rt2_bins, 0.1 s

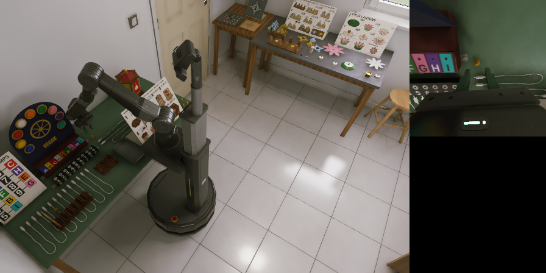R 573 188 85, 0 -1 -100, 6 -100 1, 34. Base. Camera -686 750 1469, 33 -53 -78, -84 -54 1

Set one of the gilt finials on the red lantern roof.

0 128 129 119 127 127 128 177 128 128 128
